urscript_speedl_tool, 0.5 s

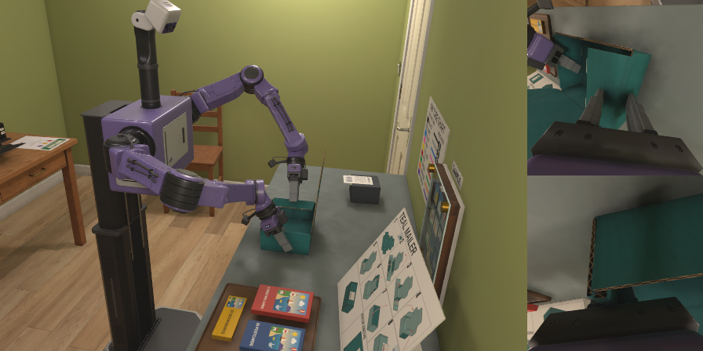R 93 768 1206, 52 85 -10, 19 0 98, 13. L 123 713 1420, -5 79 -61, 16 61 78, 41. Base. Camera 795, 1 40 92, 100 -2 0

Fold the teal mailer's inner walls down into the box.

speedl(in_tool([0.000, 0.000, 0.000, 0.00, 0.00, 0.00]), a=5) # right
rq_move(229) # right
speedl(in_tool([-0.003, 0.004, 0.018, -0.41, -0.22, 0.07]), a=5) # left
rq_move(150) # left
set_base([0.000, 0.000, 0.000])
